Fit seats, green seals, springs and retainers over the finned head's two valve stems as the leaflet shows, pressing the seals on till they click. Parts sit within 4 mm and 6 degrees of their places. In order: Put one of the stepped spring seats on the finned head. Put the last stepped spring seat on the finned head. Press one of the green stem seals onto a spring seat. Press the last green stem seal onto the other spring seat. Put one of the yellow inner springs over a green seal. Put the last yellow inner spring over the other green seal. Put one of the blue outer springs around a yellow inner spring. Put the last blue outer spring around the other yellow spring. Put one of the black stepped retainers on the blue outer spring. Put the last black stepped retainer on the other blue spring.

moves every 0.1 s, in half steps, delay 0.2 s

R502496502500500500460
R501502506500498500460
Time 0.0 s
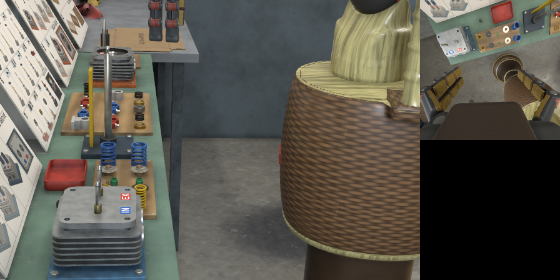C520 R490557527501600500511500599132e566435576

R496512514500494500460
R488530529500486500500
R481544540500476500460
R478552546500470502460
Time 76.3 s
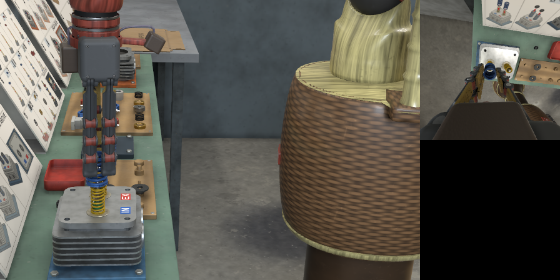C520 R467592475500600500472500596031e532466536

R502502502
R504500502
hold
hold
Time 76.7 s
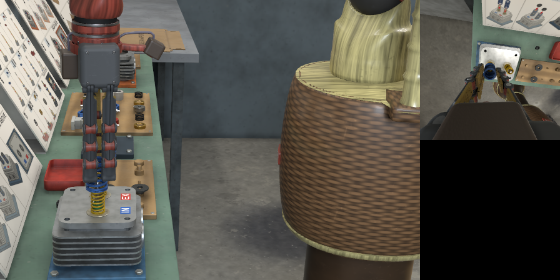C520 R467594475500600500472500596031e531467535

R502496502
hold
R502498502
R502506502
R504518502
R504530502
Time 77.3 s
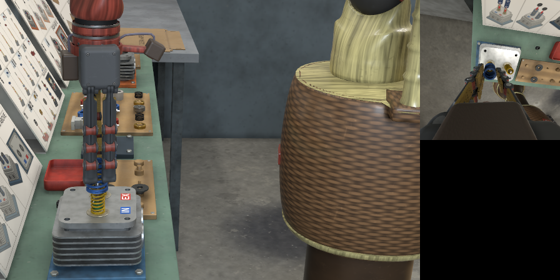C520 R467594475500600500472500596031e531467535

R502534500
R502528500
R504518502500500502510
hold
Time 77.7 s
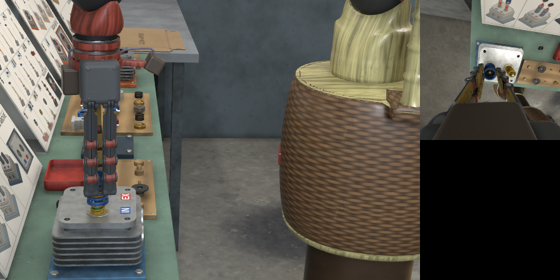C520 R467599475501600500472500596031e529470534

R504498502
R502496502498500500500
hold
hold
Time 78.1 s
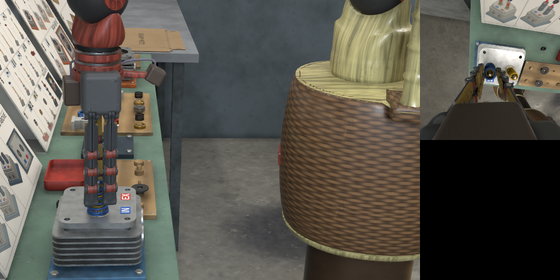C520 R468603475500600500472500596031e529471533

hold
hold
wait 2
R502480502
R501460504
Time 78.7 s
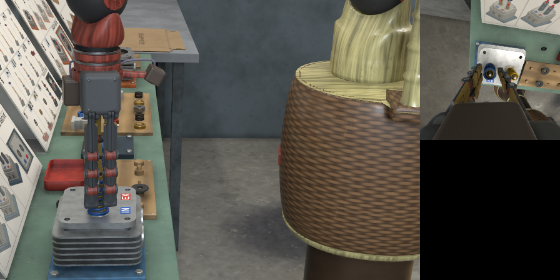C520 R467603475500600500472500596041e529471533

R500434516
R499428538
R494444568
R492476596
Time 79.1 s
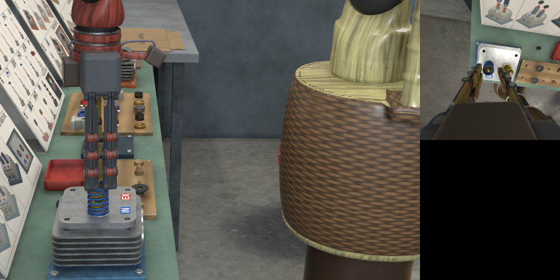C520 R467594477500600500472500596041e531468536

R491496610
R491498610
R491496608502500500500
R493496608
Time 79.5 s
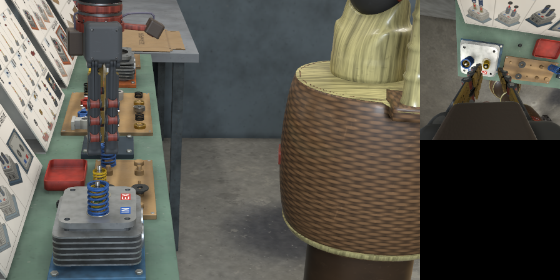C520 R465590496500600499472501596041e533460546

R493496610
R491494610
R491496610
R491496610
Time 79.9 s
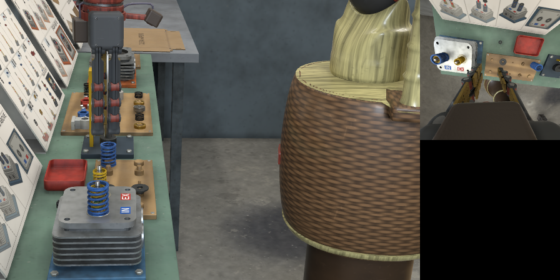C520 R463590515500600499472501596041e533455558

R493496610
R491496610
R491502608
R491510606
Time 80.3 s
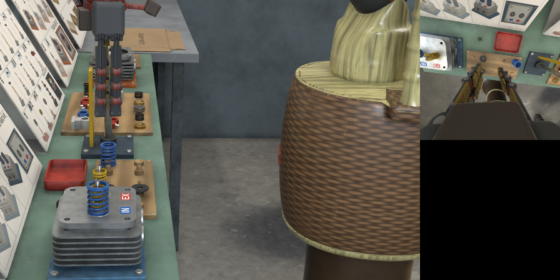C520 R461590540500600499472501596041e534452568

R494528596
R496548582
R497570556
R498580534
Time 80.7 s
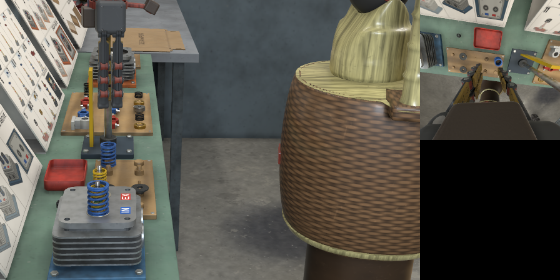C520 R459594560500600499472501596041e532451577

R502576516
R503560506
R504536502
R502514500
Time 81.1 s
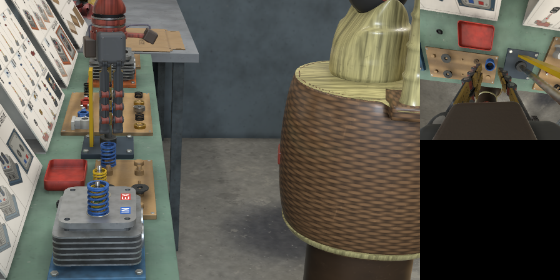C520 R458610567501600499472501596041e524459579

R502502500
hold
R502498502
R502498502
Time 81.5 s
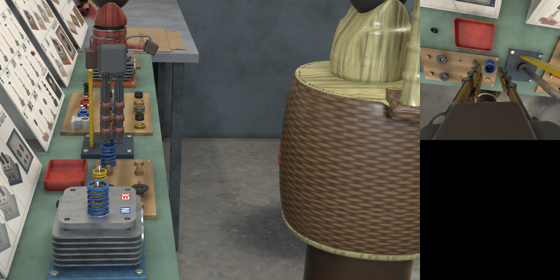C520 R458614567500600500472500596041e521461578

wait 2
R502508500
R500520500
R500530502
R500530502
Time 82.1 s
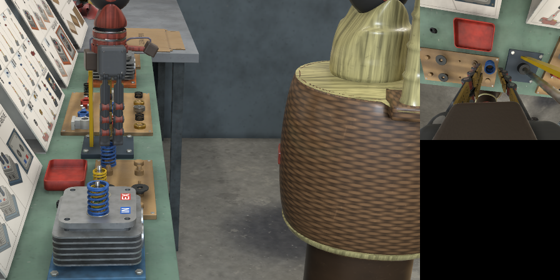C520 R458615567500600500472500596041e521462578

R502524502
R502514500
hold
Re480504496
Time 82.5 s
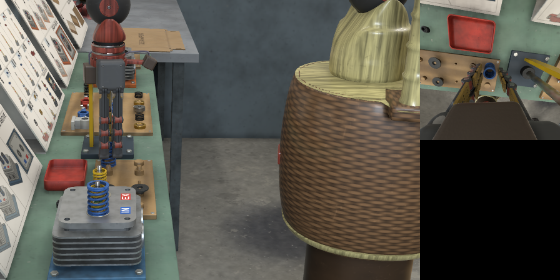C520 R458621567500600500472500596041e517466578

R502496502
R502498502500500500486
hold
hold
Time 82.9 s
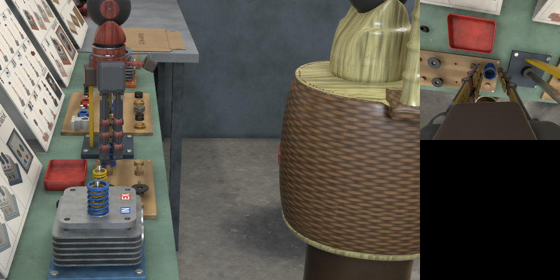C520 R458622566500600500472500596041e516466577

hold
hold
hold
hold
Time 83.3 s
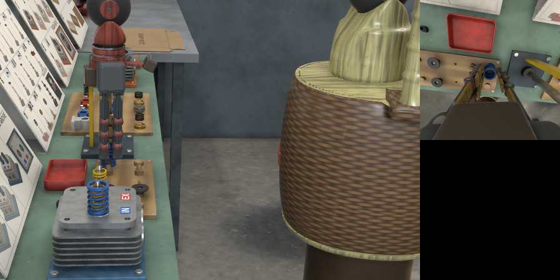C520 R458622566500600500472500596031e516466577

hold
R502496502500500500495
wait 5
R502482500
R502464500
R502436502
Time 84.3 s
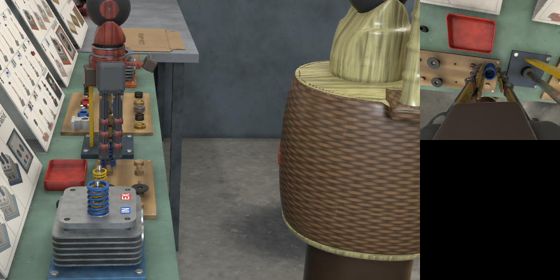C520 R458622567500600500472500596031e516466577

R502416502
R500398500
R503392494
R503394478
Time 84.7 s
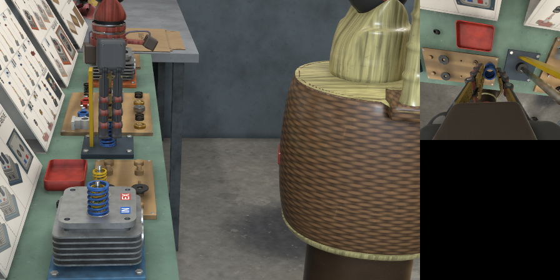C520 R458609566500600500472500596031e522460578

R505404456
R509430429
R511454407
R515480395
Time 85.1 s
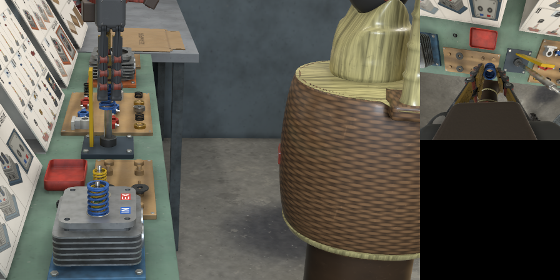C520 R459589560500600500472500596031e533450578

R513492391
R513498393
R513496393
R515496393
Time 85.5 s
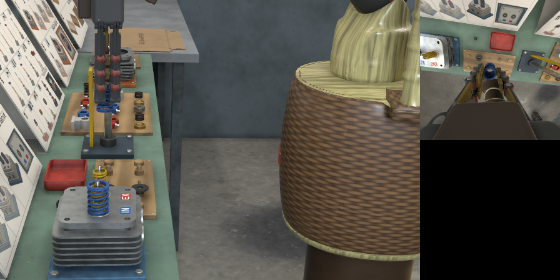C520 R461585542500600501472499596031e536449570

R515496391
R515496391
R515498393
R513500395
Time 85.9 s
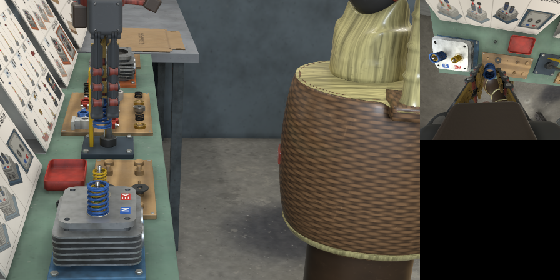C520 R463585516500600501472499596031e535452560

R512500399
R512508421
R508514449
R505514478
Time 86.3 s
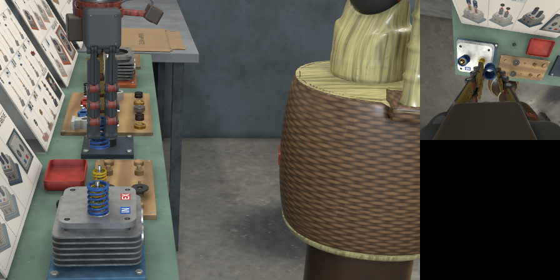C520 R465586495500600501472499596031e534457549

R503508494
R504504502
R504502502
R502500502
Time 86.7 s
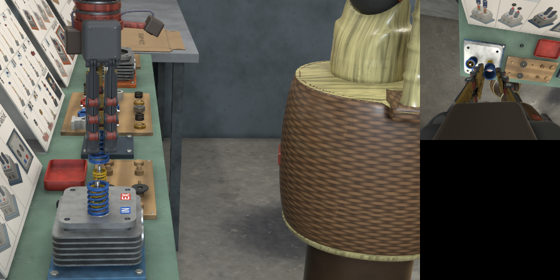C520 R466589490500600500472500596031e533460545

hold
R502498502
hold
hold
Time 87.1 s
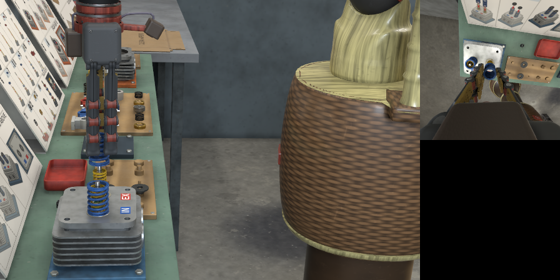C520 R466589490500600500472500596031e532460544

R502498502
R502500502
R502504502
R502506502
R504508502
R504508502
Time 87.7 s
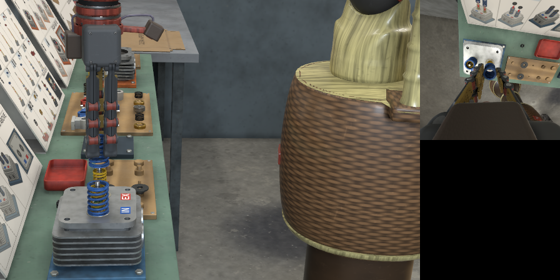C520 R466590490500600500472500596031e532461544

R504506500
R502504500
hold
R502500502
